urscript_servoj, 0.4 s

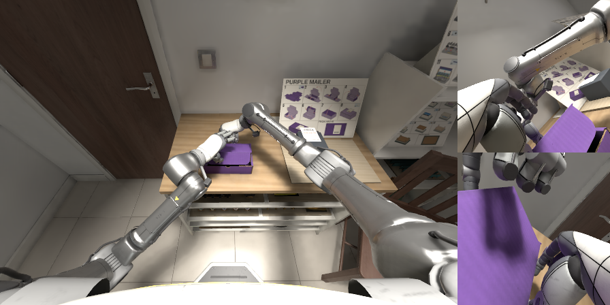R joints 51 19 -40 71 81 -67 -50, 689 18 868, 0 17 -98, 3 98 17, 24, tips 14 23 134, 16 79 136, 7 47 80, -11 44 71. L joints 11 19 -39 123 5 -42 17, 570 3 967, 50 -41 -76, -59 48 -65, 78, tips 10 0 134, 25 -94 135, 7 -94 135, -12 -94 132. Torso joints 777. Base. Head 0 50. Camera 133 0 1471, 64 0 -77, 0 -100 0
servoj([0.8901, 0.3364, -0.6952, 1.2448, 1.4201, -1.1608, -0.8763]) # right
rq_move(196) # right
set_thumb([0.014, 0.023, 0.134]) # right
set_index([0.016, 0.079, 0.136]) # right
set_middle([0.007, 0.047, 0.080]) # right
set_ring([-0.011, 0.044, 0.071]) # right
servoj([0.1919, 0.3332, -0.6723, 2.1513, 0.0919, -0.7254, 0.3048]) # left
rq_move(63) # left
set_thumb([0.010, 0.000, 0.134]) # left
set_index([0.025, -0.094, 0.135]) # left
set_middle([0.007, -0.094, 0.135]) # left
set_ring([-0.012, -0.094, 0.132]) # left
set_torso([0.777])
set_base([0.000, 0.000, 0.0000])
set_head([0.0023, 0.8708])

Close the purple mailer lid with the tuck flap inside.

servoj([0.8882, 0.3372, -0.6956, 1.2489, 1.4179, -1.1590, -0.8731]) # right
set_ring([-0.011, 0.043, 0.071]) # right
servoj([0.2444, 0.3394, -0.6693, 2.1368, 0.1224, -0.7852, 0.3199]) # left
rq_move(105) # left
set_thumb([0.011, -0.006, 0.134]) # left
set_index([0.025, -0.093, 0.135]) # left
set_middle([0.007, -0.093, 0.135]) # left
set_ring([-0.012, -0.093, 0.132]) # left
set_head([0.0048, 0.8697])
